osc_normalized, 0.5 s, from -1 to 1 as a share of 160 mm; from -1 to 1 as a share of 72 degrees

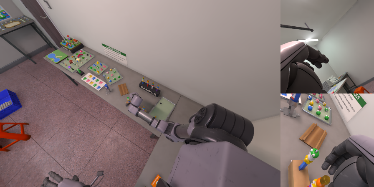R 473 -344 164, 0 0 -100, 78 -62 0, 33, tips 15 23 125, 23 71 125, 5 71 125, -11 40 66, -27 38 59. L 443 258 384, 75 26 -61, -59 -17 -79, 96, tips 15 12 123, 26 -105 124, 5 -106 125, -16 -106 122, -40 -102 103. Base. Camera 197 -55 983, 28 -42 -87, -83 -55 0

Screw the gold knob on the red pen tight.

[-0.012, -0.010, -0.004, 0.001, 0.001, 0.762, 0.32, 0.000, 0.000, 0.000, 0.000, 0.000, 0.000, 0.000, 0.000, 0.000, 0.000, 0.000, 0.000, 0.000, 0.000, 0.000, 0.000, 0.000, 0.000, 0.000, 0.000, 0.000, -1.00, 0.000, 0.000, 0.000, 0.000, 0.000, 0.000, 0.000, 0.000, 0.000, 0.000, 0.000, 0.000, 0.000, 0.000, 0.000, 0.000, 0.000, 0.000]
